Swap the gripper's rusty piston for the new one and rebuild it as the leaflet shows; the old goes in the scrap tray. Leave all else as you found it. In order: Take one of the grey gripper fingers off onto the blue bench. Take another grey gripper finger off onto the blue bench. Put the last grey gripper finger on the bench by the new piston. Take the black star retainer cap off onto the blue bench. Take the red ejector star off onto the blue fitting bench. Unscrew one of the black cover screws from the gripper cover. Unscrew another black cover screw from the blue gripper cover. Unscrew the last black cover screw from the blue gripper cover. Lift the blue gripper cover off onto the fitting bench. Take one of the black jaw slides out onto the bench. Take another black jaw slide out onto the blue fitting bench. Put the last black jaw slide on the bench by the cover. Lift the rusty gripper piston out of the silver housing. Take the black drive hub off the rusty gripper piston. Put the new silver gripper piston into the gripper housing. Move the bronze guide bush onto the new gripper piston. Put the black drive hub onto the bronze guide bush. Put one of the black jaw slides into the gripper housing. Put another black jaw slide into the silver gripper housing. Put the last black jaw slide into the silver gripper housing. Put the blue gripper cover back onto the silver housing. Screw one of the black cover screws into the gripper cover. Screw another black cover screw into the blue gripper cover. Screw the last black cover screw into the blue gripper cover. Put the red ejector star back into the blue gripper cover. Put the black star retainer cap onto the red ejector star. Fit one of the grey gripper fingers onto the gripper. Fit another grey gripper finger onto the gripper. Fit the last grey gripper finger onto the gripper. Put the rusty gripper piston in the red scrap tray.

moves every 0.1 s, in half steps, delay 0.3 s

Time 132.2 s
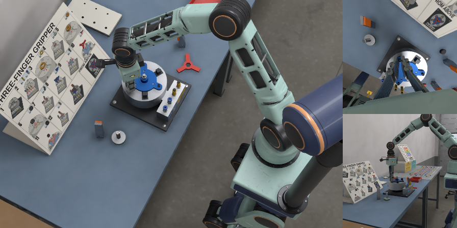C567 R468929459501600500453501588009e538808448

R498500500498392500500
R498500500500394500500
R498500500500394500500
R498500500500392500500e516528533
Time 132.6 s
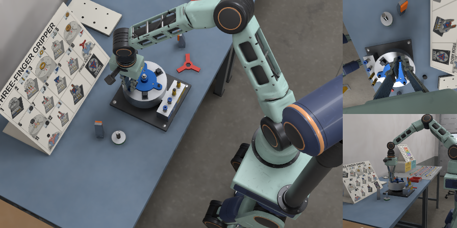C567 R468929459501600500404501527009e542812454

R498500500498400500514
R498500500498438502507
R500500498498478500500
R502502500500496500500
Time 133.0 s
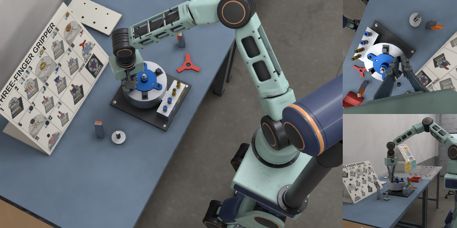C567 R468929458501600500413501450009e544817461

R502502500500508500500
R502500500500546500500
R500500500500586500500
R500500500500604500500
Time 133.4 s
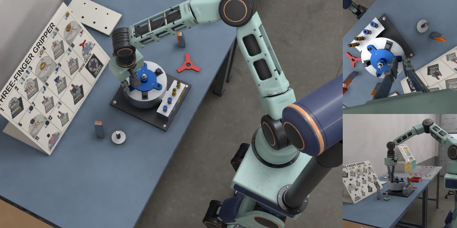C567 R468929459500600500423500436016e546819463

R500500500500608500500
R500500500500606500500e486480473
R500500500500608500500
R500500500500608500500
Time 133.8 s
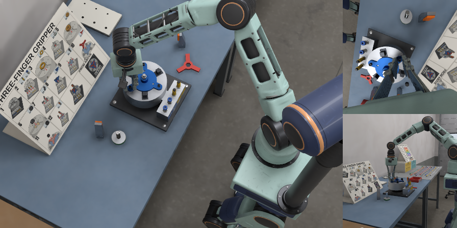C567 R468929459500600500400500492016e544815459

R500498498500608500500
R500500498500608500500
R500500500500608500500e486486473
R500500500500608498500
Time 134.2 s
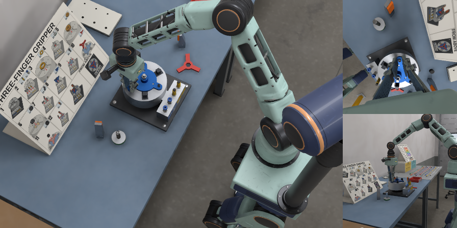C567 R468929459500600500425500567016e541810452

R500500500500608498500
R500500500500608500500
R500498500502608500500
R502500500500606500500
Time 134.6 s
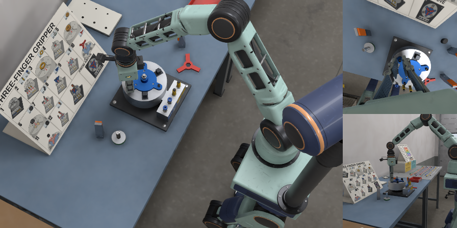C567 R468929459501600499497501600016e538807446

R498500500500606500500
R500500500500606500500e486494475
R500500500500608500500
R502500500500606500500
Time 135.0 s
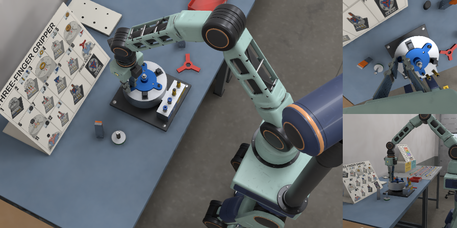C567 R468929459500600500570500572016e534804438

R500500500500608500500
R498500500502606500500
R500500500502606498500
R500500500500608500500
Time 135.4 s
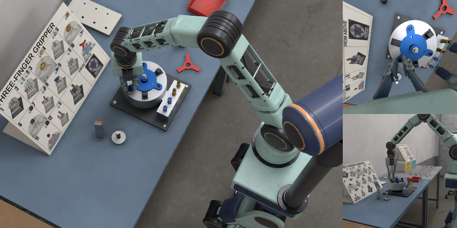C567 R468929459500600500600500499016e531803432

R500500500500608500500e488502477
R500500500500606500500
R500500500500600500500
R500500500500562500500
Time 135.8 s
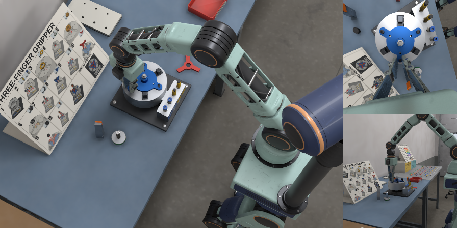C567 R468929459501600500568500427016e527803425

hold
hold
R500500500500500500500
hold
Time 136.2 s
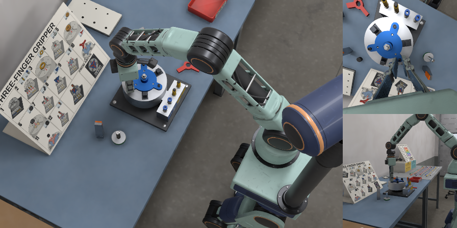C567 R468929459501600500517500402016e525803421

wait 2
R500498498500500500484
hold
R500500500
hold
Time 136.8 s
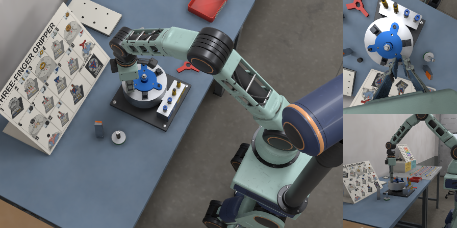C567 R468929459501600500517500401016e525803421

R500500500500492500500
R500500500500454500500
R500500500500412500500
R500500502500392500500
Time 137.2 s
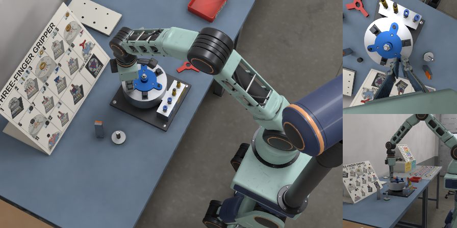C567 R468929459501600500518500402009e525803421

R500500502500390500500
R500500502500392500500
R500500502500390500500e519502537
R500500502500392500500
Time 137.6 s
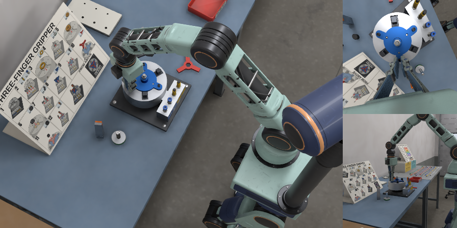C567 R468929459501600500573499432009e527803424

R500500502498390500500
R498500502498390500500
R498500502500390500500
R498500502500392502500
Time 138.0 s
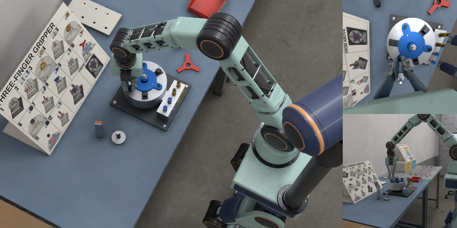C567 R468929458501600500600499506009e531803431

R498500502500390502500
R498500502500388500500e519512539
R496500502500390500500
R496500502498392500500
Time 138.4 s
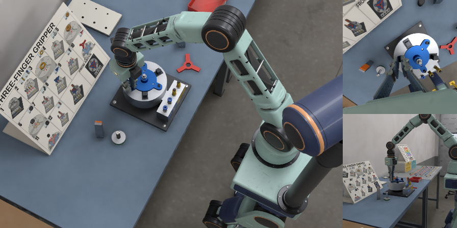C567 R468929459501600500563500578009e534804437

R496500500498392500500
R496500500500390502500
R496500500500388502500
R496500500498392500500
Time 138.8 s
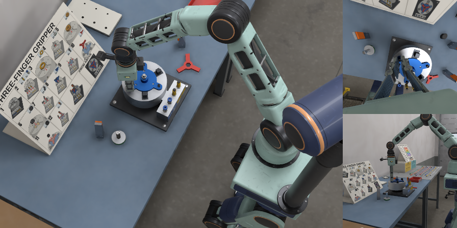C567 R468929459501600500486500599009e537807445

R498500500498392500500e517522537
R498500498500390502500
R498500498500390502500
R498500498498390500500
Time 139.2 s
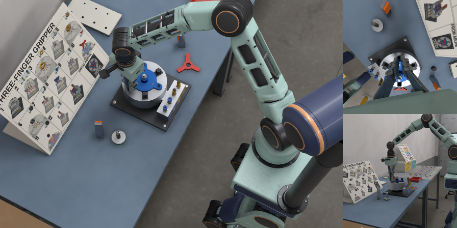C567 R468929459501600500418501557009e540810451

R498500498498390500500e517530537
R498500498498390500500
R498500498498390500500
R500500498498390500500
